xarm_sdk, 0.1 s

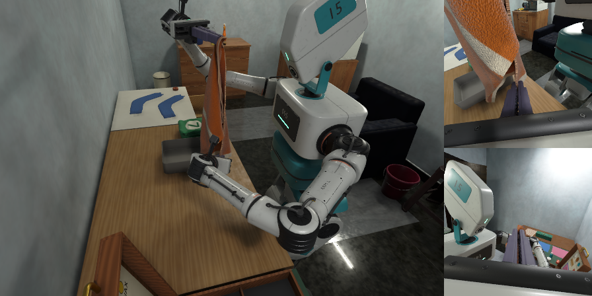R 385 -52 1430, -51 86 -7, 86 51 0, 4. L 377 -8 1011, -38 -78 -50, -90 44 0, 3. Base. Camera 522 726 1592, -16 -80 -58, -98 18 2
right.set_servo_cartesian([385.5, -52.2, 1430.2, -178.9, -85.9, 119.7])
right.set_gripper_position(28)
left.set_servo_cartesian([376.6, -7.6, 1010.8, -179.8, -60.3, -116.4])
left.set_gripper_position(19)
base.move(0.0, 0.0, 0.0)

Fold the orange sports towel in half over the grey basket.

right.set_servo_cartesian([385.2, -52.7, 1430.3, -180.9, -85.7, 121.5])
right.set_gripper_position(21)
left.set_servo_cartesian([377.4, -4.7, 1013.4, -179.8, -60.0, -116.2])
left.set_gripper_position(2)
base.move(-0.1, 0.0, 0.0)
